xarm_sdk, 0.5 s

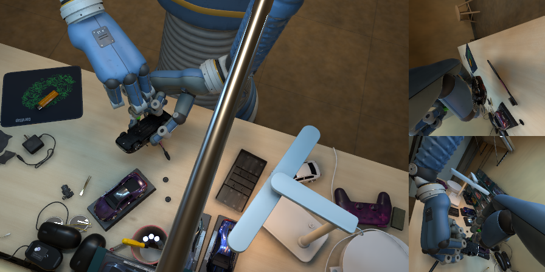R 598 -28 224, 18 17 -97, 56 79 24, 0, tips 27 63 197, 42 86 199, 11 89 199, -19 69 90. L 605 -7 99, 88 -26 -40, 35 92 16, 32, tips 27 -37 198, 27 -117 199, 11 -72 101, -19 -69 90. Camera 1005 231 993, -44 -8 -90, -31 95 6
right.set_servo_cartesian([597.9, -28.1, 224.3, 165.8, 2.8, 143.9])
right.set_gripper_position(0)
right.move_thumb(27.3, 63.3, 197.2)
right.move_index(42.2, 85.9, 199.3)
right.move_middle(10.7, 88.9, 199.1)
right.move_ring(-19.2, 69.0, 90.3)
left.set_servo_cartesian([605.3, -6.7, 99.1, 158.0, 64.4, 139.2])
left.set_gripper_position(178)
left.move_thumb(26.8, -36.7, 197.8)
left.move_index(26.9, -117.1, 199.4)
left.move_middle(10.8, -72.4, 101.2)
left.move_ring(-18.6, -68.6, 90.0)

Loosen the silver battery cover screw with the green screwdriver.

right.set_servo_cartesian([600.8, -30.7, 222.9, 172.5, 8.9, 186.8])
right.move_thumb(27.8, 73.4, 194.0)
right.move_index(40.8, 80.7, 197.4)
right.move_middle(10.3, 84.4, 197.4)
right.move_ring(-19.3, 69.1, 90.3)
left.set_servo_cartesian([605.2, -7.0, 100.2, 157.9, 64.4, 139.0])
left.set_gripper_position(94)
left.move_thumb(26.8, -63.8, 191.7)
left.move_index(29.9, -89.4, 193.4)
left.move_middle(10.8, -72.5, 101.2)
left.move_ring(-18.5, -68.3, 90.1)
